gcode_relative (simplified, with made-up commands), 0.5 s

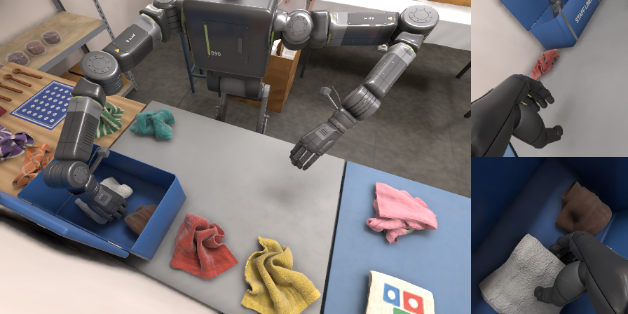R 623 -264 817, -9 -51 -85, 15 84 -52, 53, tips 15 13 125, 21 81 125, 4 81 125, -13 81 121, -27 82 109. L 365 319 923, 12 -13 -98, -70 69 -18, 40, tips 15 -20 124, 21 -74 125, 4 -74 125, -13 -75 122, -28 -77 109. Base. Camera 788 211 1514, -53 -14 -84, -24 97 0

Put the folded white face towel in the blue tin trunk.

T1 G91 G1 X-0.7 Y-2.4 Z-2.9 A0.3 B-0.1 C0.0 S53.4
T1 M100 (thumb) 0.0 2.3 0.1
T1 M100 (index) 0.0 -1.5 0.0
T1 M100 (middle) 0.0 0.8 0.0
T1 M100 (ring) 0.0 -2.4 0.0
T1 M100 (little) -0.4 -1.6 0.2
T2 G91 G1 X0.0 Y0.0 Z0.0 A0.0 B0.0 C0.0 S39.7
